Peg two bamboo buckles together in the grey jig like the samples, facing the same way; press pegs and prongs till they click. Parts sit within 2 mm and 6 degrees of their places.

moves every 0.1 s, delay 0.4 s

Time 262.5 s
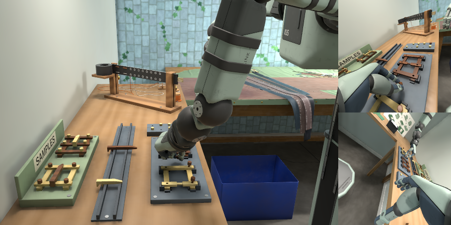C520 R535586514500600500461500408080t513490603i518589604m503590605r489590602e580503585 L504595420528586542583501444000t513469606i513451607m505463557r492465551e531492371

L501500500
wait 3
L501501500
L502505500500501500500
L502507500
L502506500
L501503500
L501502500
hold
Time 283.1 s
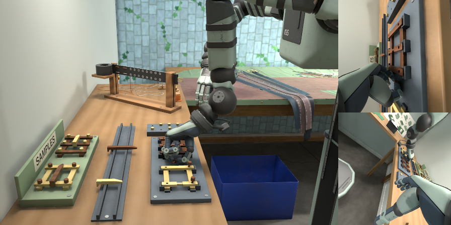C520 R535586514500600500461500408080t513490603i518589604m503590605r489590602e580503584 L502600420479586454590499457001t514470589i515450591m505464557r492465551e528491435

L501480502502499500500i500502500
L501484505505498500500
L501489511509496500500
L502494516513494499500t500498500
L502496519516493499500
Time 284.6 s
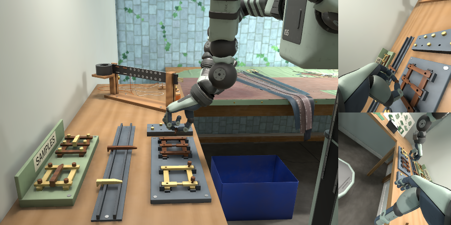C520 R535586514500600500461500408080t513490603i518589604m503590605r489590602e580503584 L503586440488599497597512480000t515469590i516451592m505463557r492465551e530474425

L503499520517493499500
L503500520517493499500
L503500521517493499500
L503500521517493499500
L503500520517493500500
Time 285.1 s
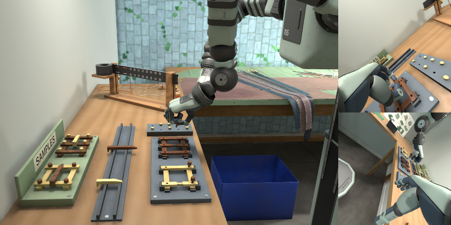C520 R535586514500600500461500408080t513490603i518589604m503590605r489590602e580503584 L504586453488596526599513498000t515469590i516451592m505463557r492465551e527478421

L503500520517493500500
L504503520517493499500
L503507520516493499500
L503513518514494499500
L503518514511495500500
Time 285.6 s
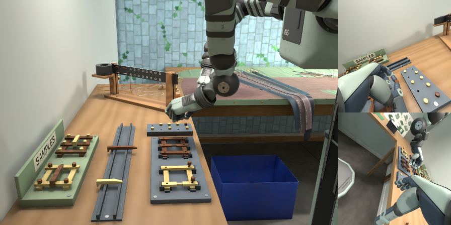C520 R535586514500600500461500408080t513490603i518589604m503590605r489590602e580503584 L505587465484584552598510515000t515469590i516451592m505463557r492465551e524486418

L503518509508496500500
L502515505505498500500
L501510501
hold
L501501499
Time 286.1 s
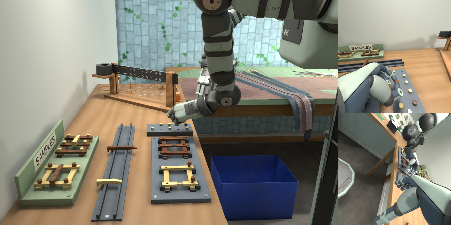C520 R535586514500600500461500408080t513490603i518589604m503590605r489590602e580503584 L506592475478568570596502527000t515469590i516451592m505463557r492465551e523498422

hold
hold
hold
hold
hold
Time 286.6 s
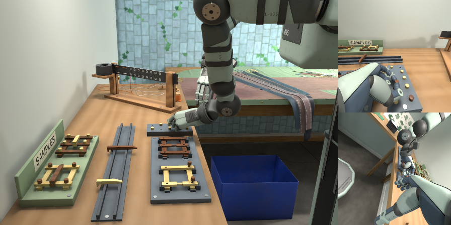C520 R535586514500600500461500408080t513490603i518589604m503590605r489590602e580503584 L506596477477565573596501529000t515469590i516451592m505463557r492465551e524503426

L501500498
L501501497
L501502497
L500502497
L501502498
L501502499
L501502499
hold
L501501499
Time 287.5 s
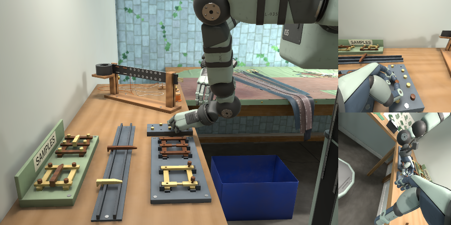C520 R535586514500600500461500408080t513490603i518589604m503590605r489590602e580503584 L506597476477565573596501529000t515469590i516451592m505463557r492465551e524503426

L501502498
L501502498
L501502499
L501502499
hold
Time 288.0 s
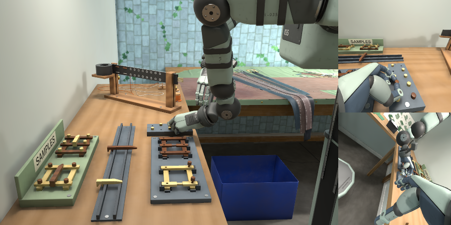C520 R535586514500600500461500408080t513490603i518589604m503590605r489590602e580503584 L506598476477565573596501529000t515469590i516451592m505463557r492465551e524504427

hold
L501501499500500500500i500503499
Lt499497499
Lm500500499r500500499
hold
